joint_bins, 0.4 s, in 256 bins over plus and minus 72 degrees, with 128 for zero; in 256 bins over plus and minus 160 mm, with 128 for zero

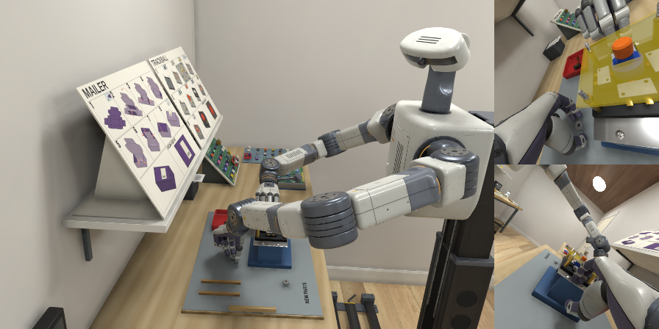R joints 44 49 -64 96 134 -48 -84, 469 -67 932, 0 59 -81, -1 81 59, 36, tips 15 21 125, 23 72 125, 6 72 125, -10 40 66, -21 39 60. L joints 83 34 -108 88 89 -31 -7, 579 65 880, 0 0 -100, -50 87 0, 30, tips 15 -24 124, 24 -69 125, 6 -69 125, -10 -40 66, -21 -39 60. Torso joints 738. Base. Camera 472 1118 1579, 6 -93 -36, -100 -8 2

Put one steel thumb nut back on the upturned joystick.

128 128 128 128 128 128 128 56 128 128 128 128 128 128 128 128 128 128 128 128 128 128 128 129 127 126 127 129 130 128 79 128 128 128 128 128 128 128 128 128 128 128 128 128 128 128 129 128 128 128
